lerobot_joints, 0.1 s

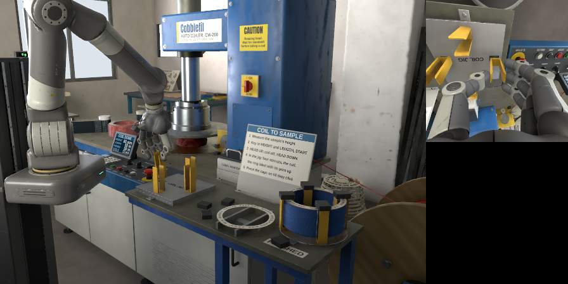R joints 63 24 106 138 -26 46 -104, 320 258 135, -3 29 -96, -81 55 20, 29, tips 0 -26 176, 30 23 178, 0 26 179, -30 23 178. Torso joints 666. Base. Camera 712 -1057 496, -14 96 -23, 99 14 -1
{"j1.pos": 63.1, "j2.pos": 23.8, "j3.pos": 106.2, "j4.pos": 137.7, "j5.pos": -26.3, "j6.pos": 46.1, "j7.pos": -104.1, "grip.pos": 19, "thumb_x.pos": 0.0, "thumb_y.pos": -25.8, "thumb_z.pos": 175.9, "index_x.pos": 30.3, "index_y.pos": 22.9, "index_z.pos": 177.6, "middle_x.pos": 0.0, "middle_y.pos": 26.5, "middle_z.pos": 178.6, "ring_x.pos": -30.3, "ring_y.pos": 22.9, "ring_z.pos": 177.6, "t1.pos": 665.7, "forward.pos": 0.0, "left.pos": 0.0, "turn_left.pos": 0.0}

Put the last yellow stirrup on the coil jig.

{"j1.pos": 62.7, "j2.pos": 23.7, "j3.pos": 105.6, "j4.pos": 138.1, "j5.pos": -26.2, "j6.pos": 45.1, "j7.pos": -103.9, "grip.pos": 9, "thumb_x.pos": 0.0, "thumb_y.pos": -22.5, "thumb_z.pos": 175.0, "index_x.pos": 30.3, "index_y.pos": 23.0, "index_z.pos": 177.6, "middle_x.pos": 0.0, "middle_y.pos": 19.5, "middle_z.pos": 176.7, "ring_x.pos": -30.3, "ring_y.pos": 23.0, "ring_z.pos": 177.6, "t1.pos": 665.5, "forward.pos": 0.0, "left.pos": 0.0, "turn_left.pos": 0.0}
